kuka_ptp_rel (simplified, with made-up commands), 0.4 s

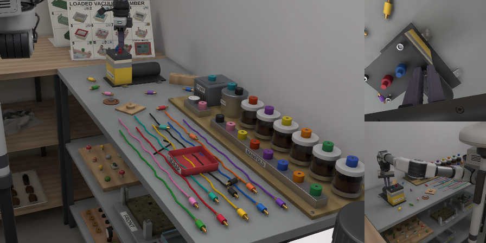R joints -70 105 95 84 75 87 -158, 752 269 144, 0 0 -100, 57 82 0, 8. Torso joints 655. Base. Camera -174 -1436 680, 54 73 -41, 82 -58 5

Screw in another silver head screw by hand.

PTP_REL {A1 -0.07, A2 -0.62, A3 -0.72, A4 0.03, A5 0.64, A6 0.61, A7 11.53}
GRIP(0.3)
